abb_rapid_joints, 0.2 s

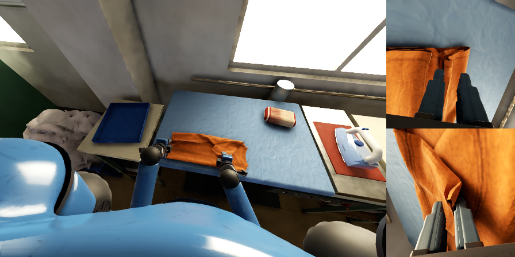R joints -31 -23 128 -25 -63 -57, 426 -109 853, 75 1 -66, -66 0 -75, 16. L joints -1 -23 142 -1 -77 -89, 420 212 907, 67 0 -74, 74 0 67, 20. Torso joints 637. Base. Head 10 55. Camera 101 13 1552, 56 10 -82, 18 -98 0
T_ROB_R: MoveAbsJ [-30.6,-23.4,128.5,-25.1,-62.8,-56.9], vmax, fine, tool0;
T_ROB_R: g_MoveTo 15.8;
T_ROB_L: MoveAbsJ [-1.1,-22.6,141.6,-0.7,-77.0,-88.9], vmax, fine, tool0;
T_ROB_L: g_MoveTo 19.7;
Set_torso [636.6];
Set_base [0.0,0.0,0.0];
Set_head [10.1,55.0];

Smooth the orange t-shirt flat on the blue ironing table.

T_ROB_R: MoveAbsJ [-30.6,-23.4,128.4,-25.2,-62.7,-56.9], vmax, fine, tool0;
T_ROB_R: g_MoveTo 17.4;
Set_base [0.0,0.1,0.0];
